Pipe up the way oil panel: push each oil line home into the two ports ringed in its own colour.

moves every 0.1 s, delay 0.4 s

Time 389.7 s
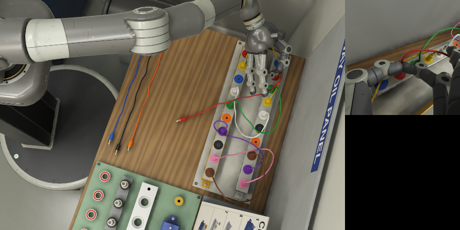C577 R583831363548555432424486436000t500488659i530594677m500507661r470595677e483741360

hold
hold
hold
hold
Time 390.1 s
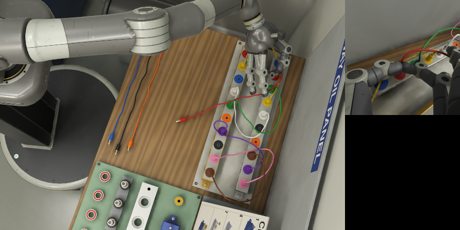C577 R583831363548555432424486436000t500488659i530594677m500507661r470595677e483741360

R499509499
R499512499
R499514500
R498515500
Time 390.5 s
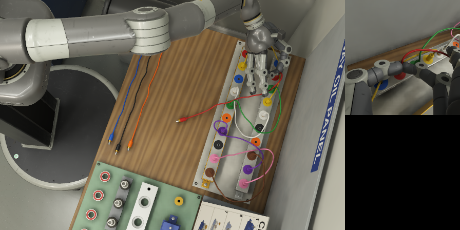C577 R583831363548555432424486436000t500489658i530594677m500507661r470595677e483741360

R498515500
hold
R498515500
hold
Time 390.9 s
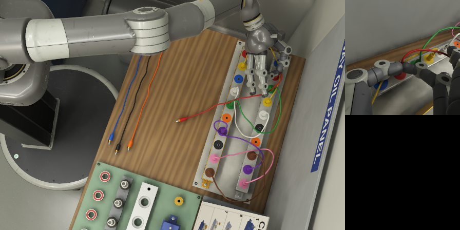C577 R583832363548554431424487436000t500489658i530594677m500507661r470595677e483742360

hold
hold
hold
hold
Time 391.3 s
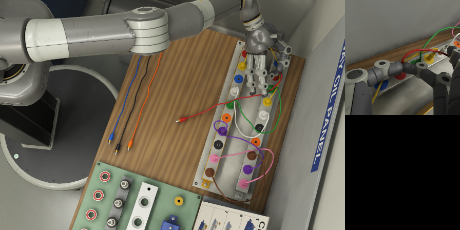C577 R583832363548555431424487436000t500489658i530594677m500507661r470595677e483742360

hold
hold
hold
R499509500
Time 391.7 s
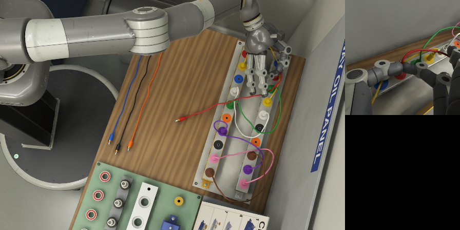C577 R583833363548555431424487436000t500489658i530594677m500507661r470595677e483742360

R499504500t500509495i500501499m500484490
R499502500t500505496i500508496m500490493r500508496
Rt500497499i500520488m500501497r500520488
Rt500492500i500523486m500509499r500521487
R500502500t500491501i500520486m500511500r500516489
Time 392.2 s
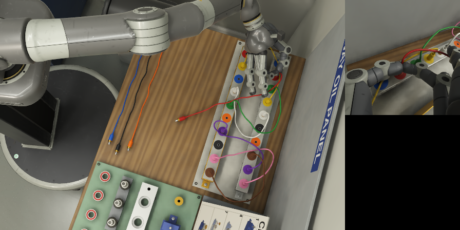C577 R583832363548555432424487436000t500489658i530594677m500507661r470595677e483741360

Rt500491502i500513490m500510501r500514490
Rt500495501i500508493m500505501
Rt500498500i500505496m500501500r500507495
hold
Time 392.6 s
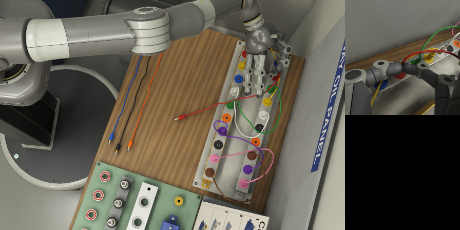C577 R583833363547556432424486436007t500484657i530616664m500514660r470615665e483741360

hold
R500499501t500501500
R498494504501500500500e500497496
R498488509503500499500
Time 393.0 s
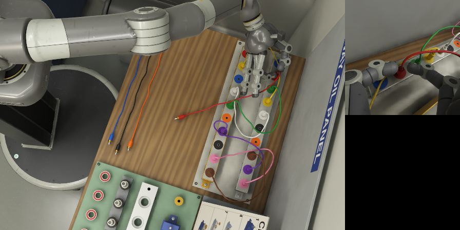C577 R583833363547556432424486436016t500480658i530625657m500518660r470624658e483742360

R500483515508500499500
R502480520513500499500
R503476522515500498500
R503474522516500498500
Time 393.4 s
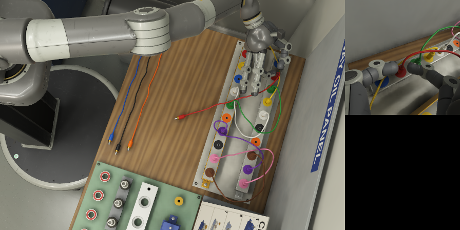C577 R582830365548557433424488436015t500480658i530625657m500518660r470625657e483740359

R503471521516500498500
R503469521516500498500
R503468521515500498500e495482484
R503469521513500498500
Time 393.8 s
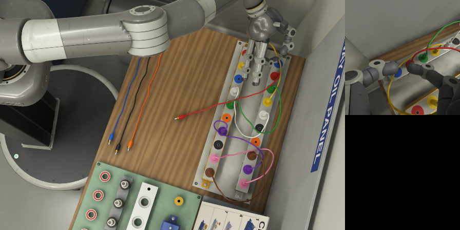C577 R584819377550570448424507435015t500480658i530625657m500518660r470625657e482729354

R503475516510500499500
R502483510506500500500
R501492504503500500500
hold
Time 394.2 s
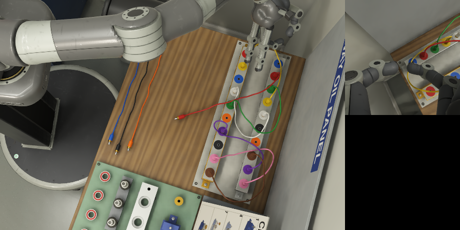C577 R585806385552576462424521438015t500480658i530625657m500518660r470625657e480721348

hold
hold
R495500497501503500500
R490500493503507501500
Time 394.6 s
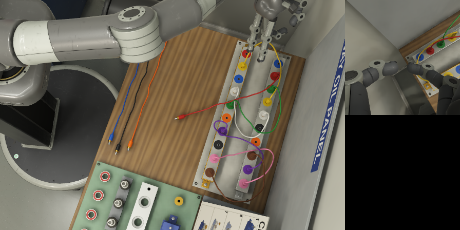C577 R585802388552579467424525440015t500480658i530625657m500518660r470625657e479718348

R485500488504511502500
R481500485506514503500
R479500484507516503500
R478500483507517503500
R478500484506516504500
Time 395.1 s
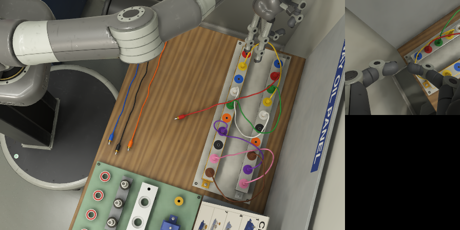C577 R581802385548580465419526448015t500480658i530625657m500518660r470625657e478716346

R478499483506516504500e495493488
R478500483507517504500
R478499483507517504500
R478499484507517503500
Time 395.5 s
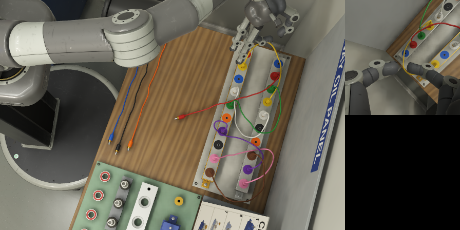C577 R573802379538585464409528470015t500480658i530625657m500518660r470625657e476711342

R478500483506517503500
R478500483507516504500
R478500483507516504500
R479500482507517504500e492494482
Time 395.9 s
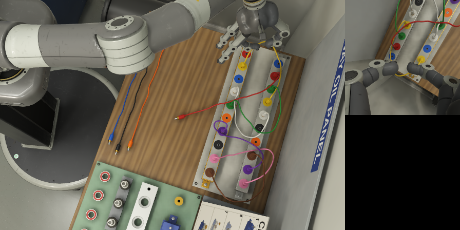C577 R562802372525590465403525497015t500480658i530625657m500518660r470625657e472706336

R478500483507516504500
R478500483507516504500
R478500483507516503500
R478501482506516503500
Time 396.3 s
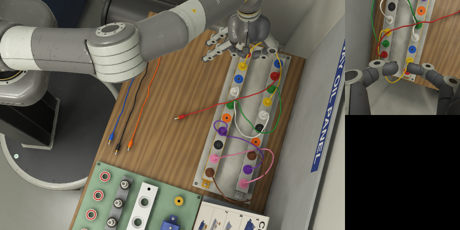C577 R552802364512595470405520524015t500480658i530625657m500518660r470625657e468702329

R477503481506517504500
R476507481507517504500e487497477
R475510480507516504500
R473515479507516503500
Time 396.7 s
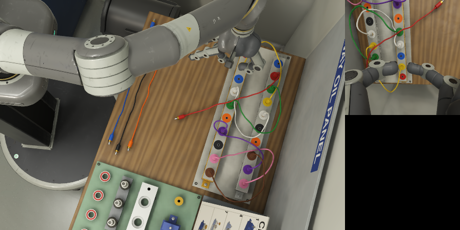C577 R542802357502598479413512548015t500480658i530625657m500518660r470625657e463698321

R471520478507516503500
R470527478507514503500
R471532478506513503500e487510473
R473534479505511503500e489513475
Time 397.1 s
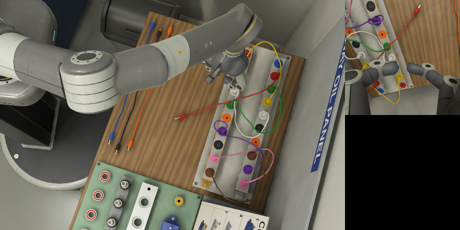C577 R529807348492599491431501572015t500480658i530625657m500518660r470625657e456696311

R476532481504509502500e490513478
R481525486503507501500
R488516491502505501500
R494508496
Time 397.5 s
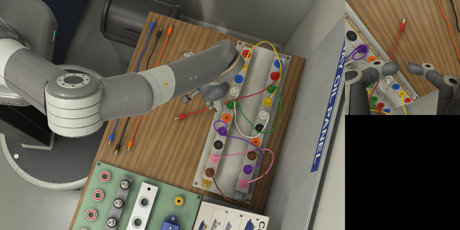C577 R517819339488599501445492583015t500480658i530625657m500518660r470625657e450699299

hold
hold
hold
hold
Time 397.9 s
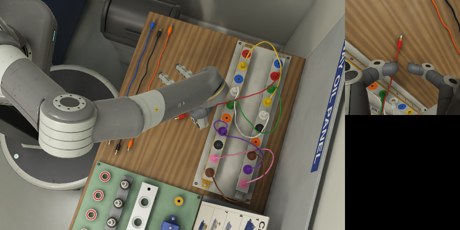C577 R510829334487599507454488588015t500480658i530625657m500518660r470625657e447702294

R500509500
R500520499
R501529499
R501533500e511523497
R501532500
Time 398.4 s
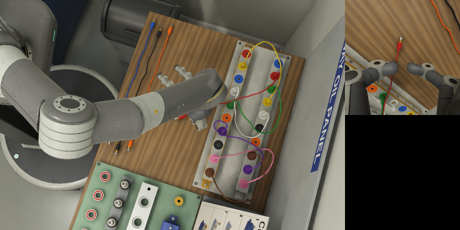C577 R510830334486599507454488588015t500480658i530625657m500518660r470625657e448703294

R501526499
R500519500
R499513500
R500506500
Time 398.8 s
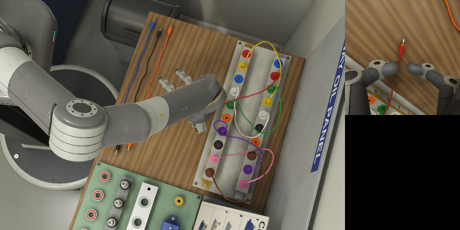C577 R510844334486599507454487588015t500480658i530625657m500518660r470625657e453713293

Rt500499501
hold
Rt500502501m500496500
Rt500503501m500495500
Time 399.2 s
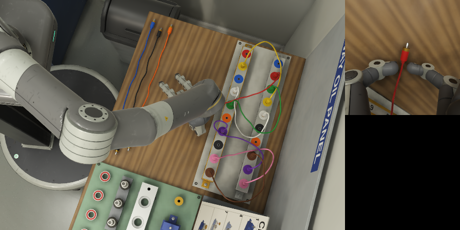C577 R510850334486599507454488588014t500481657i530625657m500518660r470625657e455716294

Rt500503501m500495500
Rt500503501m500495500
Rt500503501m500495500
Rt500503501m500495500
Rt500503501m500495500
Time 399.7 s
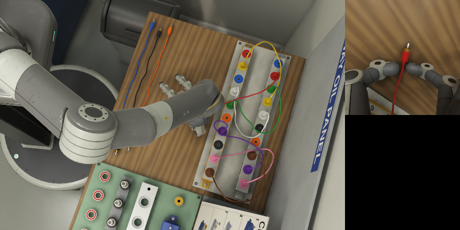C577 R510850333487599506454488588009t500483657i530625657m500515660r470625657e455716294

Rt500503501m500494500
Rt500504500m500494499
Rt500499500m500498499
Rt500503498i500497502m500493495r500498502
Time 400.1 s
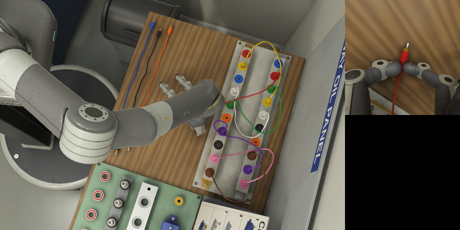C577 R510850333487599506454488588000t500487657i530625657m500510661r470625657e455716294

Rt500507496i500493506m500487492r500493506
Rt500509495i500493506m500484490
R499500500i500492506r500492506
R499497500i500492506r500492506
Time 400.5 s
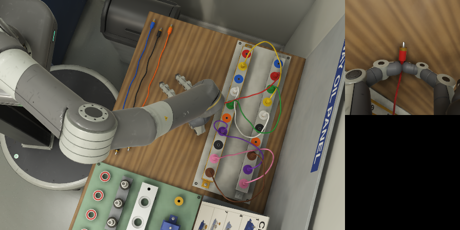C577 R510850334487599506454488588000t500487658i530625657m500508661r470625657e455716294

R500493500t500507497i500492506m500488492r500492506
R500489500t500504498i500492505m500492495r500492505
R500483500t500503499i500492505m500494496r500492505
R500478500t500502499i500492505m500495497r500492505e492487498
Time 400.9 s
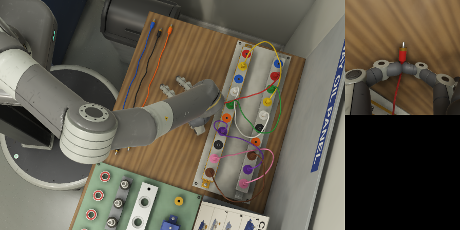C577 R510850334487599507454488588000t500488657i530616664m500507660r470617663e454716294

R500479500i500494503r500494504
R500483500i500497501r500497502
R500490501i500501500r500500499
hold
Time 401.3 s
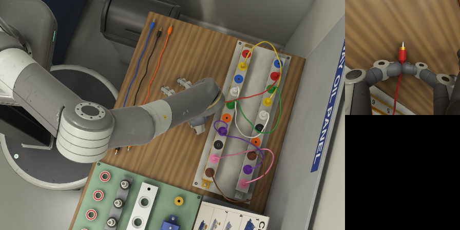C577 R510842334487599507454488588000t500488657i530606671m500507661r470606671e452711293

Ri500502499r500502499
Rr500502499
hold
R502496504501500498500
